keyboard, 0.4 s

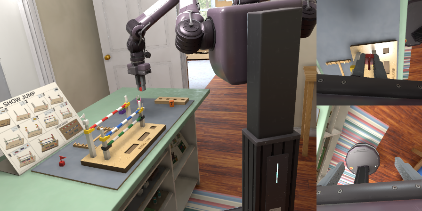R 401 280 1406, 0 100 0, 99 0 15, 110. L -122 351 1235, 0 100 0, 80 1 -60, 17. Base. Camera 1379, -4 34 94, 99 11 0

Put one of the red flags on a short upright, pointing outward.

L> a15 r3 s62 q11 x7
